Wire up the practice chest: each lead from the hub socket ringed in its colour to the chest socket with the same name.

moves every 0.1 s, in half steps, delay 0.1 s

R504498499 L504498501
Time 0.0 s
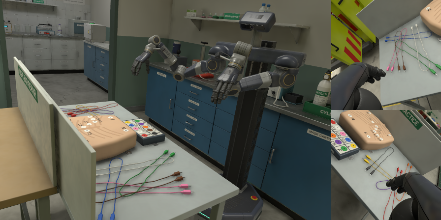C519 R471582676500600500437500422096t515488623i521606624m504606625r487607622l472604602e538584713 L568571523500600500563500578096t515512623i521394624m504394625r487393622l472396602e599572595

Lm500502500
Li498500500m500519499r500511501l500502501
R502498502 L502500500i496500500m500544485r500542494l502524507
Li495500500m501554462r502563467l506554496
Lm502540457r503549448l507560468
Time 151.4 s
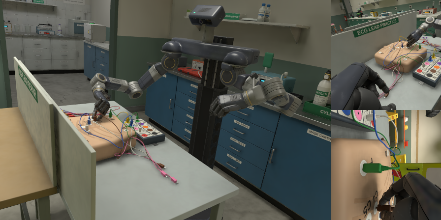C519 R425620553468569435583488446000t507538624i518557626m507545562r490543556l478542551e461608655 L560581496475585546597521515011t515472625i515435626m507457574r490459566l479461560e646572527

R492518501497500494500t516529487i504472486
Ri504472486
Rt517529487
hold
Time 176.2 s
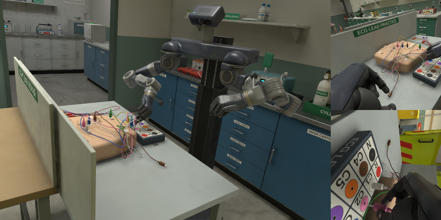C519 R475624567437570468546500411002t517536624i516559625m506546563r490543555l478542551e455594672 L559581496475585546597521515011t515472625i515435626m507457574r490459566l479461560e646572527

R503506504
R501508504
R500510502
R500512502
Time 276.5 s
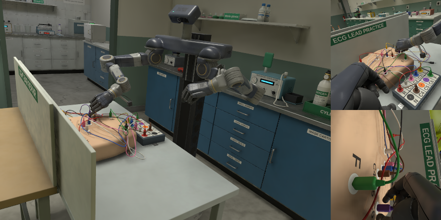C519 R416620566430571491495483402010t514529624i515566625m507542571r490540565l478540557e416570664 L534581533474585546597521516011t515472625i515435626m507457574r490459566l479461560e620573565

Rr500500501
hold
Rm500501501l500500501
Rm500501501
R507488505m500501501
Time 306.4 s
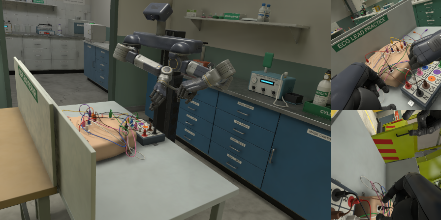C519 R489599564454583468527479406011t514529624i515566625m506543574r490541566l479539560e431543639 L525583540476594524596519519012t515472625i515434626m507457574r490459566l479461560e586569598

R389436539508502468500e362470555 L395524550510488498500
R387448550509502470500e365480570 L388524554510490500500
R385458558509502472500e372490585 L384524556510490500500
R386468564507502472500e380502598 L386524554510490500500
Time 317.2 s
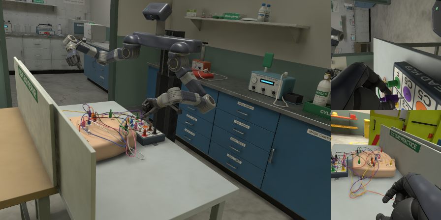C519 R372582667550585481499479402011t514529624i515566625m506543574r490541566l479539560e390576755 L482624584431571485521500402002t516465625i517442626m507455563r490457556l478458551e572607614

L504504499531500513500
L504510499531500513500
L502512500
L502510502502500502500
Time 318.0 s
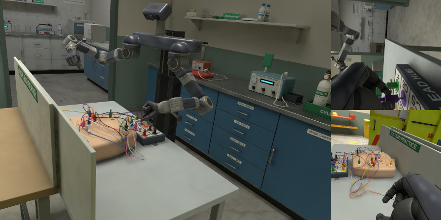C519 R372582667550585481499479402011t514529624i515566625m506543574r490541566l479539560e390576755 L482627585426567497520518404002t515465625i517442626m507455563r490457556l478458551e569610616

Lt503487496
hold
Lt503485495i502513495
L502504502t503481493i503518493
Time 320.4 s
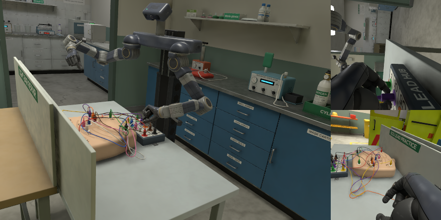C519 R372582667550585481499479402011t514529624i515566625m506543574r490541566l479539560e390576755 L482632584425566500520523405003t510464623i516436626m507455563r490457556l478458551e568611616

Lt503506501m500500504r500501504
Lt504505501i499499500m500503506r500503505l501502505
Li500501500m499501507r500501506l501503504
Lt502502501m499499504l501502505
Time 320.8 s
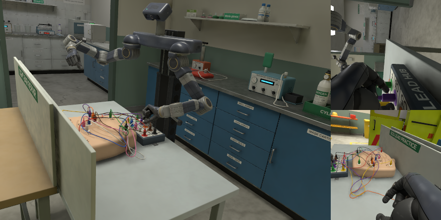C519 R372582667550585481499479402011t514529624i515566625m506543574r490541566l479539560e390576755 L483631584425566500520523405010t513470624i515434626m507458569r490460561l478460555e568611616

Li500501500m500499504r500499503l501501504
Lr500500502l500500502
L500500502t501500500m500500502r500500502l500500501
Lm500500502
L500500502r500500501
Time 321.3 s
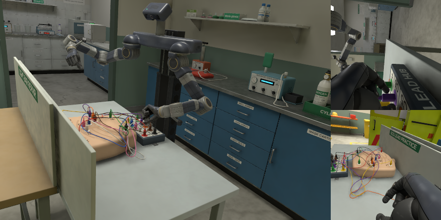C519 R372582667550585481499479402011t514529624i515566625m506543574r490541566l479539560e390576755 L482631584425566500520523405011t515471624i515434626m506457574r490459566l478461559e568611616

hold
hold
R493502503500510498500 L510482500500498498500
R483502505500524498500 L520464498501494496500
R477504508501540496500 L524450498505484485500e526478497
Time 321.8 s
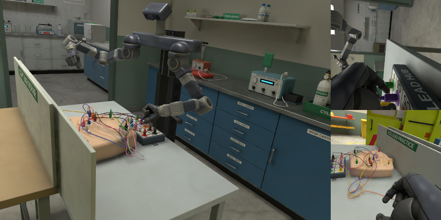C519 R370582667549584477490479403011t514529624i515566625m506543574r490541566l479539560e391577757 L484628583426568499522522405011t515471624i515435626m507457574r490459566l478461559e570610616

R469504510503554495500 L521442494509472472500e534466487
R461506509503568493500e545502546 L518436488515462463500e534456475
R453510511502576491500e550496548 L515434483522454457500e531444462
R449510512500578492500e544490541 L510434478530450456500
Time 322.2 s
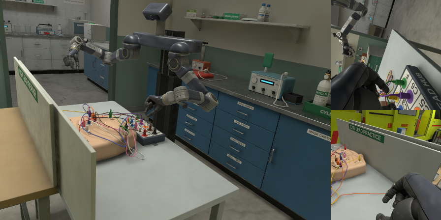C519 R362584668539583460451483415011t514529624i515566625m506543574r490541566l479539560e398578763 L489616581445583491547522415011t515471624i515435626m507457574r490459566l478461559e575604613

R445510510499578492500e537482536 L507436472535450459500
R441510509498578490500 L508438466538450464500
R439512510496578491500 L507436464543450470500
R434514508497578493500 L507434460546450475500
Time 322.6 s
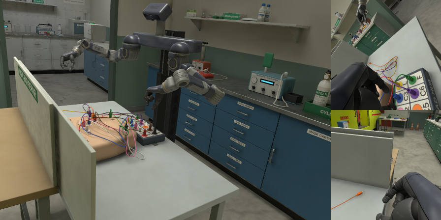C519 R348586669516581443411488457011t514529624i515566625m506543574r490541566l479539560e406574771 L491603575475597500581521445011t515471624i515435626m507457574r490459566l478461559e580589601

R430514509495578493500 L506436458547450481500e500438465
R428514505493578495500 L508440458550450486500e501446475
R428512505493580495500 L509444460549452491500e501460484
R430512505491582498500 L508454468542460496500e503474493
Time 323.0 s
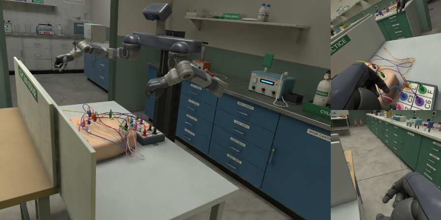C519 R329590671481577440402492521011t514529624i515566625m506543574r490541566l479539560e398570766 L493588565482593532597521493011t515471624i515435626m507457574r490459566l478461559e580573593

R434512504491582498500 L508466476535468500500
R437512502491580498500 L507476482525476501500
R443512501492580500500 L506482487514484501500
R447512500494580501500e439502383 L505490495
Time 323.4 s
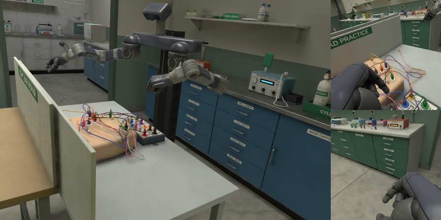C519 R316592672453574452426496567011t514529624i515566625m506543574r490541566l479539560e387573753 L494582562475586545597521514011t515471624i515435626m507457574r490459566l478461559e580571593

R451512497494578501500e449494381
R459510498494570501500e460488387
R469508498494558501500
R476504501496540503500
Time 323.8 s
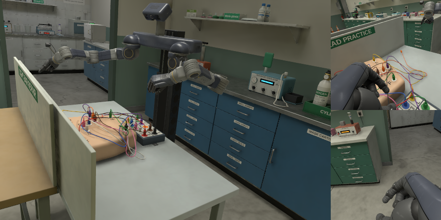C519 R304594672432571483475500597011t514529624i515566625m506543574r490541566l479539560e375572724 L494581561474585546597520516011t515471624i515435626m507457574r490459566l478461559e580571593

R482504501498524502500
R490502502500512500500
hold
hold
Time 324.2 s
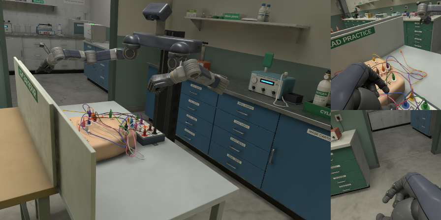C519 R301595672430571490487501599011t514529624i515566625m506543574r490541566l479539560e374572718 L494581561474585546597520516011t515471624i515435626m507457574r490459566l478461559e581571593

hold
B499503505
B496514518
B492527535
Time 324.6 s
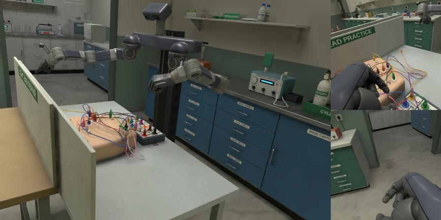C519 R302596667431571488484501599011t514529624i515566625m506543574r490541566l479539560e376572714 L498581561474585545596520518011t515471624i515435626m507457574r490459566l478461559e585571594

B488538550
B486544558
B485544558
B487538551
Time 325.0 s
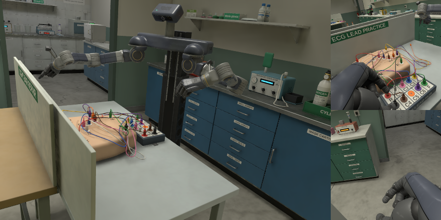C519 R329594627433571477468500595011t514529624i515566625m506543574r490541566l479539560e391572687 L540582554466585541592521534011t515471624i515435626m507457574r490459566l478461559e618571603

L489496508500500500500 B491527537
B496513519
L487496505
hold
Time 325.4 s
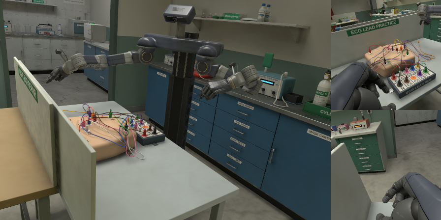C519 R341594613435571473462500592011t514529624i515566625m506543574r490541566l479539560e399572676 L556581555463584538589521541011t515471624i515435626m507457574r490459566l478461559e631571608

hold
hold
hold
hold
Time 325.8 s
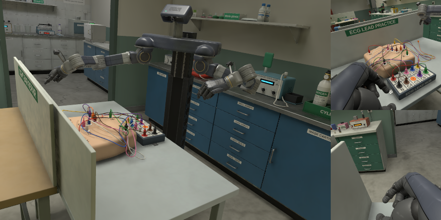C519 R340595613435571473462500592011t514529624i515566625m506543574r490541566l479539560e399572676 L555581555463585538589521541011t515471624i515435626m507457574r490459566l478461559e631571608

hold
hold
R504520497t501497500i500502500
R511542492
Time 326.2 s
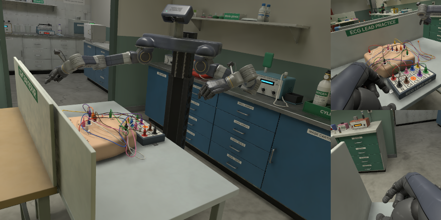C519 R340596613435571473462500592012t515528624i515566625m506543574r490541566l479539560e399573676 L555581555463585538589521540011t515471624i515435626m507457574r490459566l478461559e631571608

R515564485
R517582481e515536481
R514602479e518538478
R510612480
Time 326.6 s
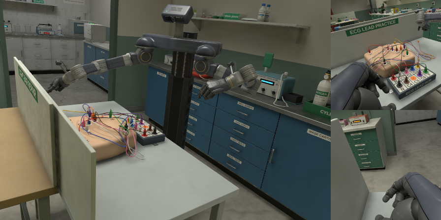C519 R343614608435571473462500592015t515526624i516567625m506543574r490541566l479539560e403581672 L555581555463585538589521541011t515471624i515435626m507457574r490459566l478461559e631571608

R501602486
R495584493
R491562498
R492542500500498500500
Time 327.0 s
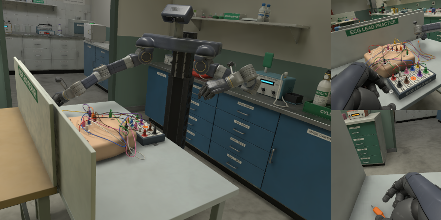C519 R343634606435571473462500592015t515526624i516567625m506543574r490541566l479539560e407589667 L555581555463585538589521541011t515471624i515435626m507457574r490459566l478461559e631571608

R494520503
hold
hold
hold
hold
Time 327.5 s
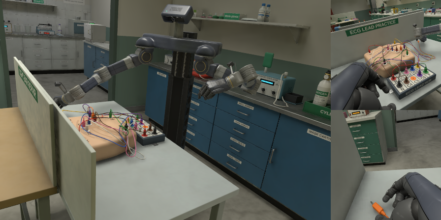C519 R342636606435571472461500592015t515526624i516567625m506543574r490541566l479539560e408590667 L555581555463585538589521540011t515471624i515435626m507457574r490459566l478461559e631571608

hold
R500498500
hold
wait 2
R494508503500502500500e500494490
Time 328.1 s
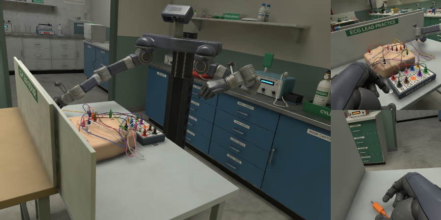C519 R342636606435571472461500592015t515526624i516567625m506543574r490541566l479539560e408589667 L555581555463585538589521541011t515471624i515435626m507457574r490459566l478461559e631571608

R489516504500504500500
R486520503500506500500
R486522501
R486518503
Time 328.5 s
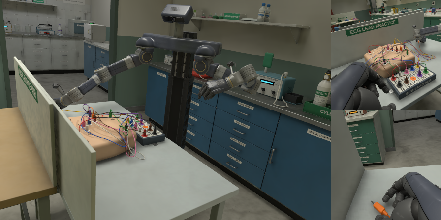C519 R339640606434571474464500593015t515526624i516567625m506543574r490541566l479539560e409589664 L555581555463585538589521541011t515471624i515435626m507457574r490459566l478461559e631571608

R489512504
hold
hold
Rt500504500i500497500
Ri500496500
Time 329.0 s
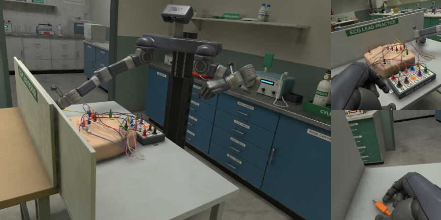C519 R337642606434571474464500593015t515526624i516567625m506543574r490541566l479539560e410589662 L555581555463585538589521540011t515471624i515435626m507457574r490459566l478461559e631571608

Rt500504500i500496500
Rt500503500i500495500
Rt500503500i500495500
Rt499503500i500495500
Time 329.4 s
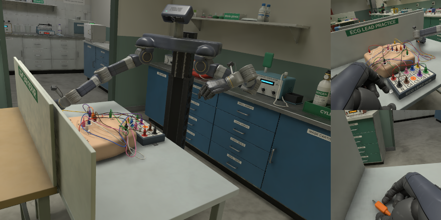C519 R337642606434571475464500593008t516530624i516563625m506543574r490541566l479539560e410589662 L555581555463585538589521540011t515471624i515435626m507457574r490459566l478461559e631571608

Rt499503500i500495500
Rt499500500i500498499
Rt501509497i502490496m500500499r500500499l500500499
Rt502519493i503482492m500500497r500500497l500500497
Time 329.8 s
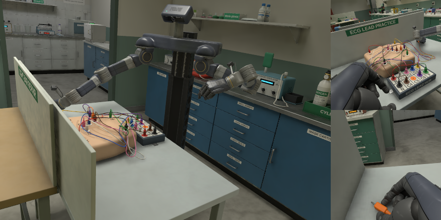C519 R337642606434571475464500593004t515532624i516559625m506543574r490541566l479539560e410589662 L555581555463585538589521540011t515471624i515435626m507457574r490459566l478461559e631571608

Rt503525490i504478490l501500497
Rt503520493i504482493m500500497r500500497
Rt502511497i502488496m500500497r500500497l501501497
Rt502507498i499491497m500500497
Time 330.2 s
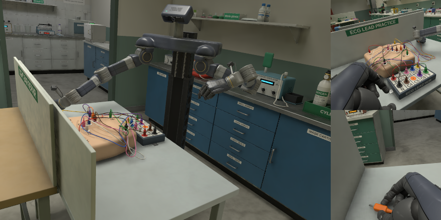C519 R337642606434571474464500593000t514535623i518557625m506544571r490541563l479539557e410589662 L555581555463585538589521541011t515471624i515435626m507457574r490459566l478461559e631571608

Rt503507498i498490496m501500497r500500497l500500498
Rm501500497r500500497l500500498
Ri501490497m500500497l500500498
Ri501491497m500500497r500501497l500501498
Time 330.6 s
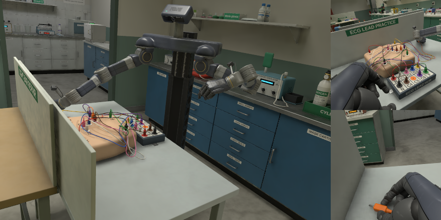C519 R337642606434571474464500593002t515534624i517557625m507544566r490540559l479540553e410589662 L555581555463585538589521540011t515471624i515435626m507457574r490459566l478461559e631571608

R503490504
R509470506m500501498l500501499
R518446509
R531424514r499501499l500501499e478480533
